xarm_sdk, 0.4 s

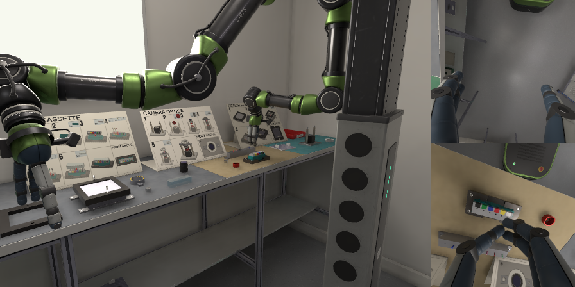R 434 -233 98, 4 6 -100, -25 97 5, 0, tips 0 -6 145, 12 8 147, -12 5 146. L 253 741 165, 0 0 -100, -100 0 0, 126, tips 0 75 145, 12 -74 147, -12 -74 147. Base. Camera -284 863 379, 65 -73 -21, -75 -66 -1
right.set_servo_cartesian([433.7, -233.1, 97.7, 177.2, 3.1, -165.8])
right.set_gripper_position(0)
right.move_thumb(0.0, -5.9, 145.0)
right.move_index(11.5, 7.6, 146.8)
right.move_middle(-11.5, 5.4, 146.1)
left.set_servo_cartesian([253.1, 740.7, 165.3, 179.9, -0.1, -90.0])
left.set_gripper_position(850)
left.move_thumb(0.0, 75.2, 145.4)
left.move_index(11.5, -74.1, 146.5)
left.move_middle(-11.5, -74.1, 146.5)
base.move(0.0, 0.0, 0.0)

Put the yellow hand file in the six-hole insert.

right.set_servo_cartesian([428.7, -228.7, 87.6, 177.2, 3.2, -165.8])
right.move_thumb(0.0, -2.9, 144.3)
right.move_index(11.5, 4.6, 145.7)
right.move_middle(-11.5, 4.7, 146.2)
left.set_servo_cartesian([253.3, 740.7, 165.3, 179.9, -0.2, -90.0])
base.move(0.0, -0.1, 0.0)
